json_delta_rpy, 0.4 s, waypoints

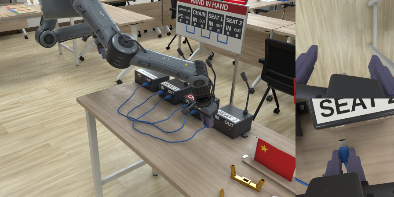R 492 -533 55, 33 9 -94, 27 -96 0, 16. L 249 350 106, 18 0 -98, 0 -100 0, 94. Camera -133 -1447 740, 32 83 -46, 93 -36 0

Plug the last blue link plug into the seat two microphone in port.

{"right": {"position": {"x": 7.6, "y": 3.3, "z": 0.0}, "rotation": {"roll": 0.1, "pitch": 0.0, "yaw": -0.1}, "grip": 0.00}, "left": {"position": {"x": -0.1, "y": -0.4, "z": 0.5}, "rotation": {"roll": 0.0, "pitch": 0.0, "yaw": 0.1}}}
